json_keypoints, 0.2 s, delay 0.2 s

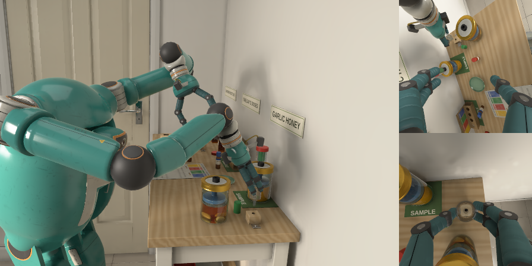R 597 20 114, 46 15 -87, 32 -95 0, 25, tips 0 -22 145, 12 21 146, -12 20 146. L 399 141 278, 48 -11 -87, -87 6 -49, 93, tips 0 56 146, 12 -55 147, -12 -55 147. Base. Camera 608 -835 466, -20 95 -23, 98 22 4
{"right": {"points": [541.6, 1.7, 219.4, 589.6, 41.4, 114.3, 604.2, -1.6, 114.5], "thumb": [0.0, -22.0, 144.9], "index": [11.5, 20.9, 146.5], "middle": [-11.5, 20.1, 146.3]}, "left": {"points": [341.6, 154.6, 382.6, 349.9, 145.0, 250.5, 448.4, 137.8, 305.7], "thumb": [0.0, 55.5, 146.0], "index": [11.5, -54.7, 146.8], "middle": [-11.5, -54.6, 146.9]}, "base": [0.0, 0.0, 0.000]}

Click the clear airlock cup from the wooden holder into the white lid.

{"right": {"points": [501.2, -9.6, 307.4, 545.7, 26.7, 200.9, 558.1, -1.3, 201.0], "thumb": [0.0, 5.0, 132.4], "index": [11.5, -1.6, 138.0], "middle": [-11.5, -0.9, 137.9]}, "left": {"points": [341.6, 154.7, 382.6, 349.8, 145.0, 250.5, 448.3, 137.8, 305.7], "thumb": [0.0, 55.4, 146.0], "index": [11.5, -54.6, 146.9], "middle": [-11.5, -54.7, 146.9]}}
